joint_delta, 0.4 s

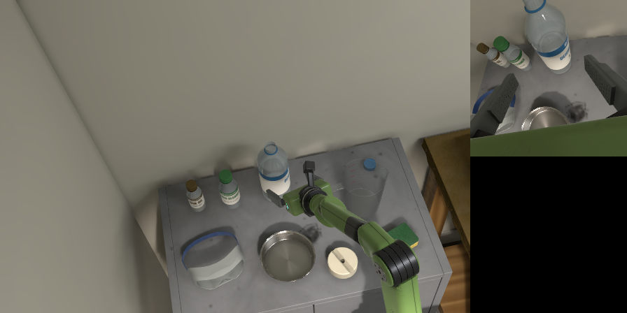R joints -18 12 119 -43 -3 -131, 475 158 197, 74 26 -62, 27 -96 -9, 104. Camera -353 268 1605, 56 1 -83, -17 -98 -12

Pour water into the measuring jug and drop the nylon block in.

R536610525810242249500
